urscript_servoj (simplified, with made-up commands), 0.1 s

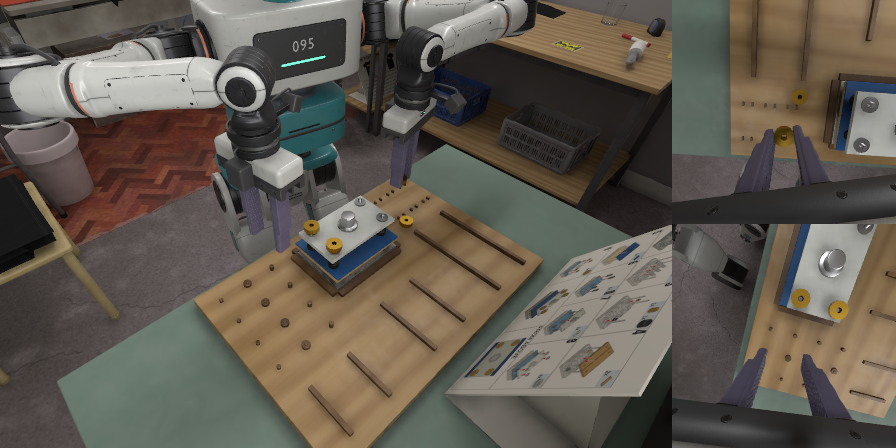R joints 109 48 -95 105 -75 96 126, 441 -221 153, 0 0 -100, 94 34 0, 50. L joints 105 32 -94 114 -77 89 -74, 380 98 111, 0 0 -100, 42 -91 0, 27. Torso joints 331. Base. Camera 890 -369 619, -62 38 -69, 51 86 1
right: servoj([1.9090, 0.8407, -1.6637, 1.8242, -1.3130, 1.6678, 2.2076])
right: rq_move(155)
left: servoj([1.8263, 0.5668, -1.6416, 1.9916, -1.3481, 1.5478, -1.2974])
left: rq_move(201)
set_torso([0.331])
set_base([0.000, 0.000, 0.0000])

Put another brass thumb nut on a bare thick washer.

left: servoj([1.8678, 0.3976, -1.6385, 1.8569, -1.2953, 1.5440, -1.1349])
left: rq_move(211)
